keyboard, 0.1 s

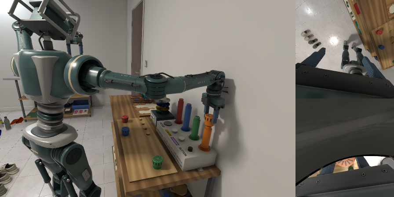R 331 324 686, 6 100 2, 29 0 -96, 52. L -524 80 1142, 0 100 0, 90 0 -44, 110. Base. Camera 583, 2 32 95, 100 -5 0

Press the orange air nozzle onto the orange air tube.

R> f1 x11
